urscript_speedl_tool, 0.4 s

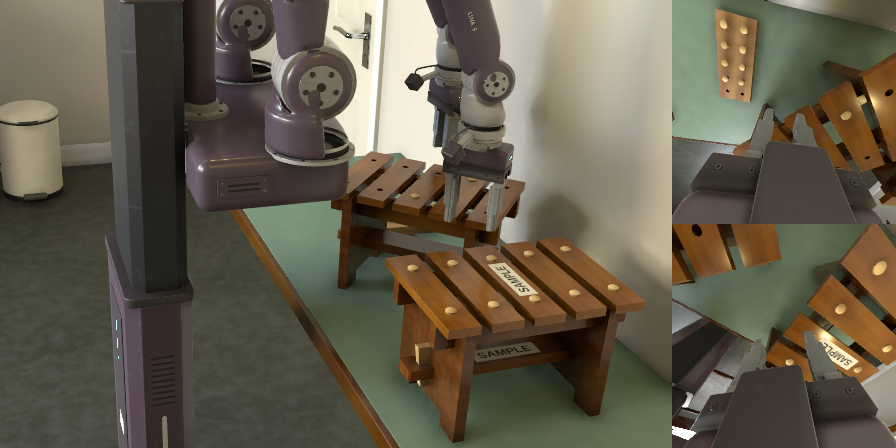R 240 590 1324, 0 100 1, 91 0 -42, 56. L 240 606 1698, -1 100 -1, 34 -1 -94, 30. Base. Camera 842, 2 42 91, 100 -5 0

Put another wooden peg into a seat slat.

speedl(in_tool([0.000, -0.001, 0.000, 0.00, 0.00, 0.00]), a=5) # right
rq_move(102) # right
speedl(in_tool([-0.026, -0.219, 0.081, 0.00, 0.00, 0.00]), a=5) # left
rq_move(174) # left
set_base([0.000, 0.000, 0.000])
